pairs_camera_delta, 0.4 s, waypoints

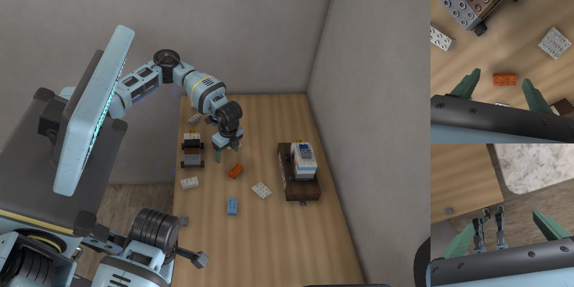R -109 299 769, 0 67 74, -6 74 -67, 110. L 44 40 1278, -1 67 74, 76 -48 44, 79. Base. Camera 1066, 0 -67 -74

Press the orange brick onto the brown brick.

R: position x=+0 y=+0 z=+0 | L: position x=+36 y=+40 z=+15 rotation rx=+0.0 ry=-9.5 rz=-10.7 | base forward=+0 left=+0 turn_left=+0.0
